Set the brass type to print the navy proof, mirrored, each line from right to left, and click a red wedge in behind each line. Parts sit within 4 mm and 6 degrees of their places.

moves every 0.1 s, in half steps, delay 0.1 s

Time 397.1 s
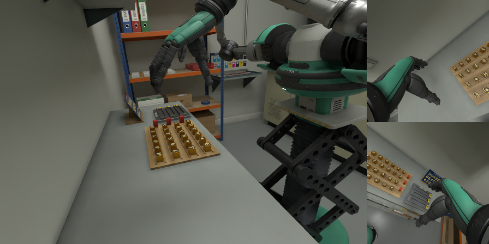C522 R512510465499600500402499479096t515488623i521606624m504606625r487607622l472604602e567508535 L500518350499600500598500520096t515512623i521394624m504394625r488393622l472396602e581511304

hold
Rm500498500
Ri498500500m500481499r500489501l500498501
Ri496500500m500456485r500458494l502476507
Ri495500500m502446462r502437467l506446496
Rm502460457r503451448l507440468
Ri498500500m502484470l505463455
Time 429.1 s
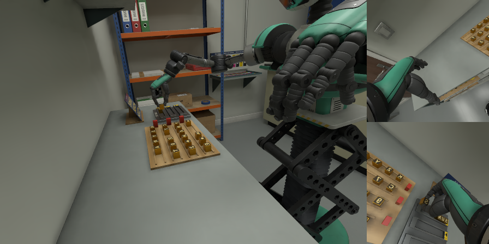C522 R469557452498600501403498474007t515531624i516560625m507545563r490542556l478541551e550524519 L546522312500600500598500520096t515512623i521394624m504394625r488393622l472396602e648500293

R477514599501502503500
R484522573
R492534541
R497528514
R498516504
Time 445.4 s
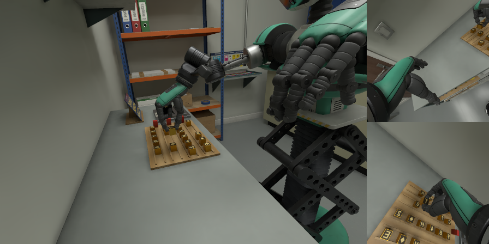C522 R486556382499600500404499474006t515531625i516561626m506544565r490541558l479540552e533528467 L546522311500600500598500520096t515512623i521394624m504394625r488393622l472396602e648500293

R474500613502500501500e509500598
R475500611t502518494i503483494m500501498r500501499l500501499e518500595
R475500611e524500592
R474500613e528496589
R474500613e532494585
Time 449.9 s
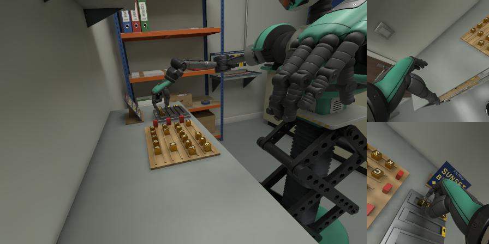C522 R468563460497600501403497475016t515525625i515569625m506544567r490541560l478540555e555525524 L546522312500600500598500520096t515512623i521394624m504394625r488393622l472396602e648500293

R544486408499500497500m500500502r500500502l500500502
R549500399m500500502r500500502l500500502
R549502399
R550502397501498498500m500500502r500500502e464514447
R549502399e465512443
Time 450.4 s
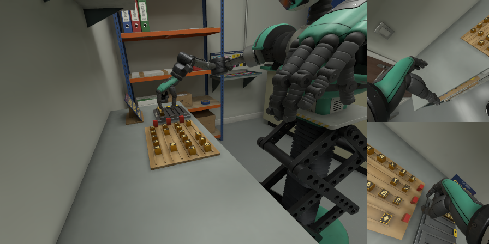C522 R479560438498600500403499475016t515525625i515568625m507543573r490541564l478539559e548528516 L546522311500600500598500520096t515512623i521394624m504394625r488393622l472396602e648500293

R545502406e467512442
R541510418498500499500e473516445
R528518442
R514524469
R506518489
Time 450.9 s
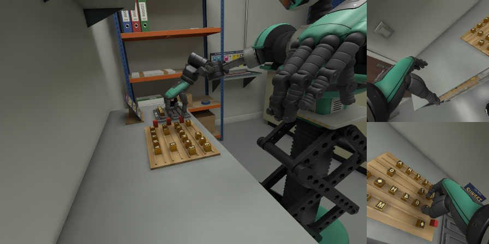C522 R490562416499600500403499474015t515525625i515568625m507543574r490541565l478539559e541532502 L546522311500600500598500520096t515512623i521394624m504394625r488393622l472396602e648500293

hold
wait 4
R499500502
hold
hold
hold
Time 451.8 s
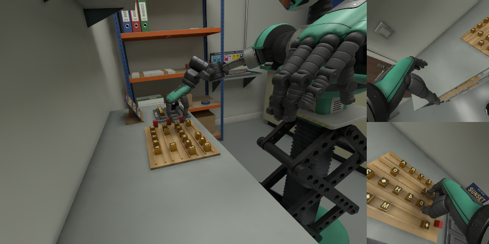C522 R490564415500600500404499474015t515525625i515568625m507543574r490541565l478539559e541533501 L546522311500600500598500520096t515512623i521394624m504394625r488393622l472396602e648500293

R500516500
R499532502
R499540502
R500534500
R500520500
R500506500
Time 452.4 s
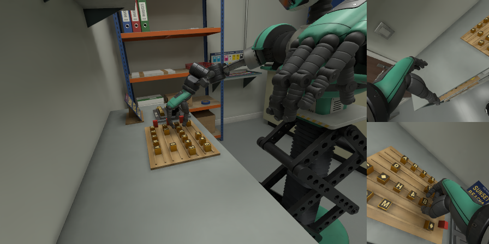C522 R490571415500600500403500474015t515525625i515568625m507543574r490541565l478539559e542535502 L546522312500600500598500520096t515512623i521394624m504394625r488393622l472396602e648500293

hold
hold
Rt500506500i500495500
hold
Rt500505500i500495500
Rt500505500i500495500
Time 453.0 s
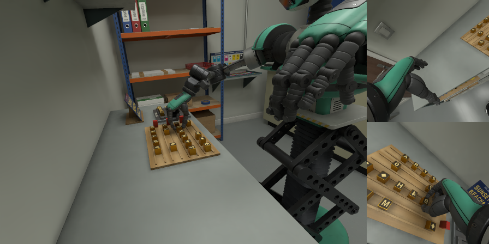C522 R490572415500600500403499474009t515530625i515564626m507543574r490541565l478539559e543536502 L546522311500600500598500520096t515512623i521394624m504394625r488393622l472396602e648500293

Rt500503500i501494500
Rt500506498i501494498
Rt501512496i502488496m500500497r500500497l501500498
Rt502518494i503484494
R500488500m500500497r500500497l501500497
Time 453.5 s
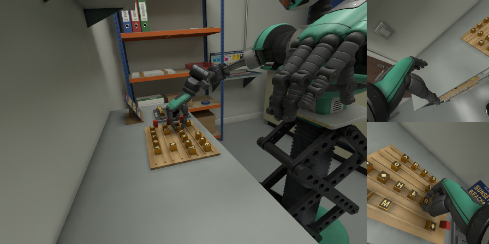C522 R490572415500600500403500474006t515532624i516562625m507543572r490541564l479540558e543536502 L546522311500600500598500520096t515512623i521394624m504394625r488393622l472396602e648500293

R500466500t501518494i502483494m500500497r500500497
R498444504m500500497l500500498
R498430512t502517494m500500497r500500497l500500498
R493438535e500468522
R487456563m500500497r499501497l500501498e516470547
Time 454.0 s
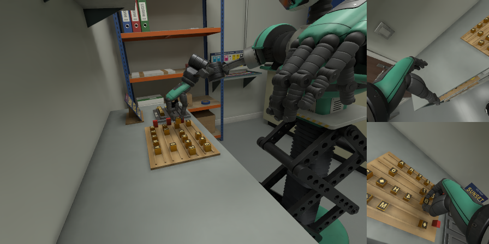C522 R490561417499600500403499474005t515532624i515562625m507543568r491540560l479540554e541533502 L546522311500600500598500520096t515512623i521394624m504394625r488393622l472396602e648500293

R480476589e532476564
R475490602m500500497r500501498l500501498e542480570
R475498607502500501500
R475502607
R476500605m500501499r499501499l500501499
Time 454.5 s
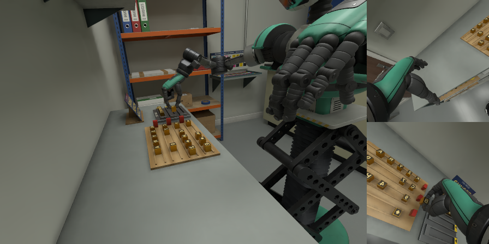C522 R484556440499600500403499474005t515532624i515562625m507543564r490542557l478541552e549526517 L546522312500600500598500520096t515512623i521394624m504394625r488393622l472396602e648500293

R476500605
R476500605
R476500605500502500500
R475500607
R476500605
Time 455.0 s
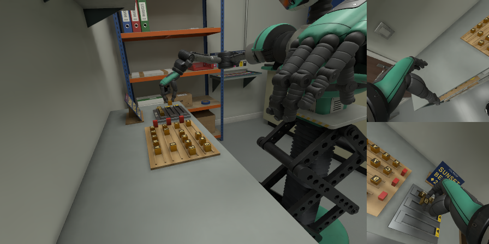C522 R478557467499600500403499474006t515532624i515562625m507544563r490542556l478542551e562521530 L546522312500600500598500520096t515512623i521394624m504394625r488393622l472396602e648500293

R477504599
R481514587501500503500
R486526565
R493534535
R498528512
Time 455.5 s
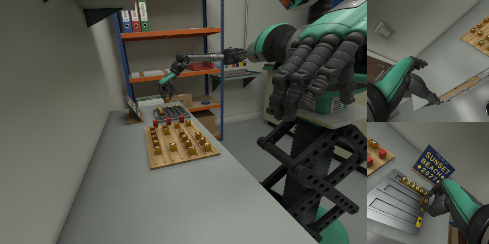C522 R473560489497600501403498475006t515532624i515562625m507544563r490542556l478542551e571516536 L546522312500600500598500520096t515512623i521394624m504394625r488393622l472396602e648500293

hold
R500502500
hold
hold
R501508498
R501516498
